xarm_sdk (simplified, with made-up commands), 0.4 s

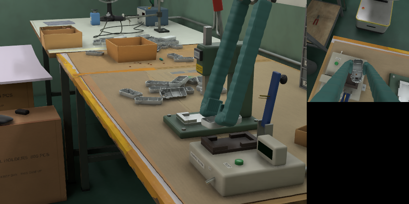R 1041 -51 882, -31 -5 -95, -13 99 -1, 40. Camera 605 -979 1220, 28 91 -30, 96 -29 -1
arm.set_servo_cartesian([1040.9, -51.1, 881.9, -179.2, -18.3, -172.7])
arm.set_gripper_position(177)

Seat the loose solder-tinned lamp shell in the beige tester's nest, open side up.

arm.set_servo_cartesian([1056.3, -63.0, 862.7, -179.3, -18.1, -182.1])
arm.set_gripper_position(164)
